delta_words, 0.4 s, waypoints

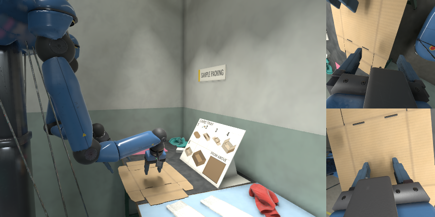R -56 415 971, -16 91 39, 93 0 37, 60. L -231 397 1007, 46 87 19, -80 50 -33, 94. Base. Camera 462, 0 10 100, 100 1 0

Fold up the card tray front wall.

R left 1 down 20 tipaway 0 L right 20 down 27 near 4 cw 1 B500500500
